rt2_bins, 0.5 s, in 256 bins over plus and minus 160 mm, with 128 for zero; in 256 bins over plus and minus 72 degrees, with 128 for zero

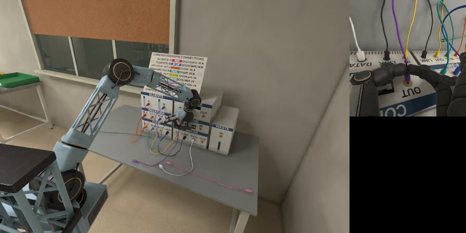R 723 -376 150, 24 30 -92, 12 94 33, 0, tips 0 -14 158, 30 113 166, 0 7 160, -30 114 166. Base. Camera -340 -492 774, 88 13 -45, 16 -99 4

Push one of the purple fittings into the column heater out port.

0 132 132 131 128 128 128 255 128 128 128 128 128 128 128 128 128 128 128 128 128 128 128
